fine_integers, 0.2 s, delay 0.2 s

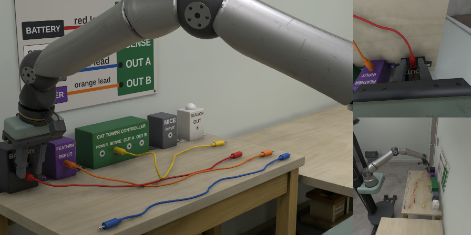R 730 273 52, 30 0 -95, 0 100 0, 26. Base. Camera -251 847 419, 68 -70 -23, -72 -70 0
73002,27301,5164,23,28365,-40,2646,0,0,0

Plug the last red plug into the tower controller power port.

69949,20694,8193,1981,28350,-350,2646,2,-9,0
